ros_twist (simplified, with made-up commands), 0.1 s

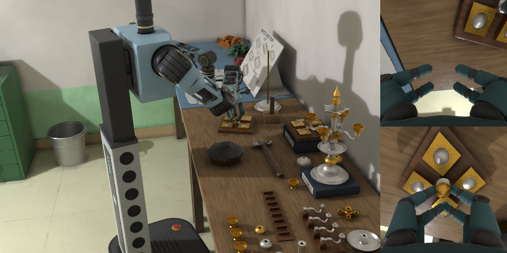R 442 66 50, 0 0 -100, 10 -99 0, 20, tips 18 -18 130, 19 18 130, -19 5 125, -19 -5 125. L 396 223 76, 0 0 -100, -39 -92 0, 34, tips 19 25 110, 19 -25 109, -19 -25 110, -19 25 110. Base. Camera -417 -1636 967, 32 84 -45, 92 -38 -6

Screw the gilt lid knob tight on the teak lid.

right_twist: {linear: {x: 0.009, y: 0.018, z: 0.000}, angular: {x: 0.00, y: 0.02, z: -1.56}}
right_gripper: {position: 0.005}
right_thumb: {thumb_x: 0.000, thumb_y: 0.000, thumb_z: 0.000}
right_index: {index_x: 0.000, index_y: 0.000, index_z: 0.000}
right_middle: {middle_x: 0.000, middle_y: 0.000, middle_z: 0.000}
right_ring: {ring_x: 0.000, ring_y: 0.000, ring_z: 0.000}
left_twist: {linear: {x: 0.000, y: 0.000, z: 0.000}, angular: {x: 0.00, y: 0.00, z: 0.00}}
left_gripper: {position: 0.034}
left_thumb: {thumb_x: 0.000, thumb_y: 0.000, thumb_z: 0.000}
left_index: {index_x: 0.000, index_y: 0.000, index_z: 0.000}
left_middle: {middle_x: 0.000, middle_y: 0.000, middle_z: 0.000}
left_ring: {ring_x: 0.000, ring_y: 0.000, ring_z: 0.000}
cmd_vel: {linear: {x: 0.000, y: 0.000}, angular: {z: 0.00}}
